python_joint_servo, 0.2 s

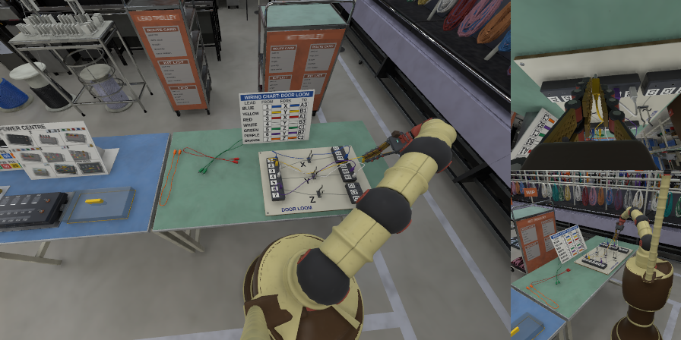R joints 60 62 12 43 24 91 37, 483 -546 98, 13 58 -80, -98 22 0, 12. Torso joints 278. Base. Head -13 57. Camera 45 165 897, 53 -11 -84, -22 -98 0
arm.servo_j([1.039, 1.085, 0.203, 0.748, 0.421, 1.590, 0.651])
arm.gripper.move(0.012)
torso.move(0.278)
base.move(0.000, 0.000, 0.000)
head.move(-0.219, 0.999)

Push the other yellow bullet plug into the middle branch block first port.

arm.servo_j([1.073, 1.229, 0.138, 0.640, 0.524, 1.759, 0.671])
arm.gripper.move(0.000)
